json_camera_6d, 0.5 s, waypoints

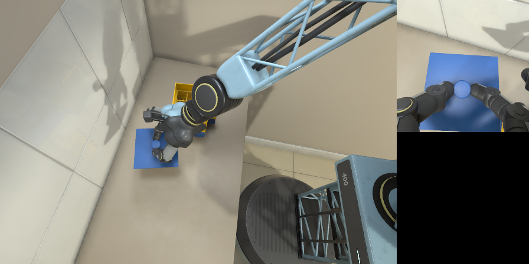R -120 33 629, -58 40 71, -8 -90 44, 21, tips 0 -24 175, 30 96 176, 0 20 177, -30 94 176. Camera 811, 6 -44 -90
{"arm": {"position": [-0.120, 0.033, 0.629], "rotation": [-0.812, -0.193, -0.552, -0.083, -0.896, 0.436], "gripper": 0.021, "thumb": [0.000, -0.024, 0.175], "index": [0.030, 0.096, 0.176], "middle": [0.000, 0.020, 0.177], "ring": [-0.030, 0.094, 0.176]}}

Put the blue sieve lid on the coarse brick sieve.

{"arm": {"position": [-0.041, -0.109, 0.670], "rotation": [-0.816, -0.279, -0.507, 0.027, -0.894, 0.448], "gripper": 0.007, "thumb": [0.000, -0.014, 0.172], "index": [0.030, 0.096, 0.176], "middle": [0.000, 0.004, 0.171], "ring": [-0.030, 0.094, 0.176]}}
